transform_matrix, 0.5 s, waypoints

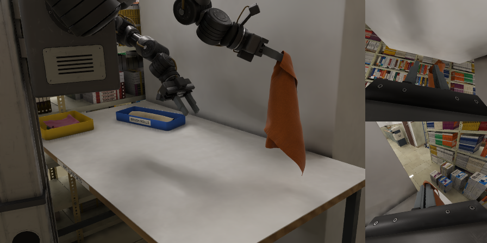R 592 -72 385, 89 -15 -43, -17 -99 0, 2. L 408 165 198, 24 -73 -64, 95 31 0, 35. Base. Camera 22 -938 514, 29 91 -29, 95 -32 -4
right matrix: 0.427 -0.167 0.889 0.592 -0.076 -0.986 -0.149 -0.072 0.901 -0.004 -0.434 0.385; gripper: 0.002
left matrix: -0.203 0.950 0.236 0.408 0.609 0.311 -0.730 0.165 -0.767 -0.004 -0.642 0.198; gripper: 0.035
base: 0.000 0.000 0.000

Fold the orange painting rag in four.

right matrix: 0.427 -0.166 0.889 0.592 -0.075 -0.986 -0.148 -0.072 0.901 -0.004 -0.433 0.385; gripper: 0.000
left matrix: -0.202 0.950 0.236 0.408 0.609 0.311 -0.730 0.165 -0.767 -0.004 -0.642 0.197
